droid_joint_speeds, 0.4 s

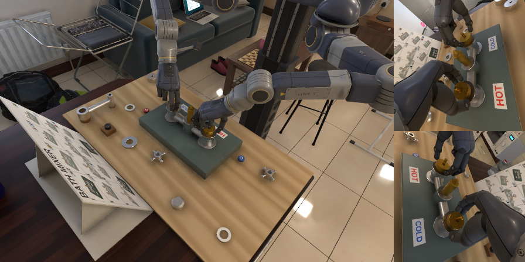R joints 47 99 -104 107 88 -36 10, 469 -87 129, 1 1 -100, 62 78 1, 45, tips 14 16 124, 24 76 125, 6 77 125, -10 40 63, -22 39 58. L joints 47 94 -101 102 99 -42 -13, 467 85 128, 1 0 -100, -45 89 -1, 44, tips 16 -17 124, 23 -76 125, 6 -76 125, -10 -40 62, -22 -40 55. Torso joints 650. Base. Camera 938 414 713, -53 -43 -73, -68 72 7

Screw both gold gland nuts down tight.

[-0.07, -0.65, 0.59, -0.53, 0.66, -0.96, -1.95, 0.53, 0.000, 0.000, 0.000, 0.000, 0.000, 0.000, 0.000, 0.000, 0.000, 0.000, 0.001, 0.003, -0.001, 0.000, 0.002, -0.11, 0.16, -0.11, 0.40, -1.41, -0.16, 2.42, 0.54, -0.002, 0.001, 0.000, 0.000, 0.000, 0.000, 0.000, 0.000, 0.000, 0.000, 0.001, 0.007, 0.002, 0.001, 0.006, -0.002, 0.000, 0.000, 0.000]
